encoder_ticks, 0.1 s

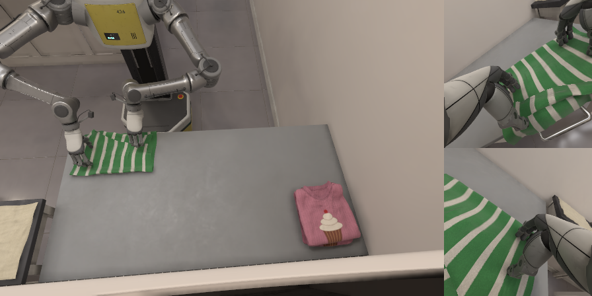R joints 81 55 -99 112 38 -57 98, 683 -145 821, 2 5 -100, 100 1 2, 71, tips 11 7 134, 25 95 136, 7 95 136, -11 95 132. L joints 65 44 -58 107 -134 84 -107, 608 66 842, -3 -7 -100, -100 -1 3, 72, tips 11 -7 134, 25 -95 135, 7 -95 135, -12 -95 132. Torso joints 625. Base. Camera 1191 397 1844, -44 6 -89, 7 100 3
2966,2677,921,3325,2476,1402,3165,71,11,7,134,25,95,136,7,95,136,-11,95,132,2793,2550,1387,3262,528,3001,830,72,11,-7,134,25,-95,135,7,-95,135,-12,-95,132,625,0,0,2048

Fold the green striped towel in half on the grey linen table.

2949,2672,926,3317,2456,1403,3168,71,12,7,134,25,95,136,7,95,136,-11,95,132,2795,2546,1382,3215,519,2969,799,71,11,-7,133,25,-95,135,7,-95,135,-12,-96,132,630,0,0,2048
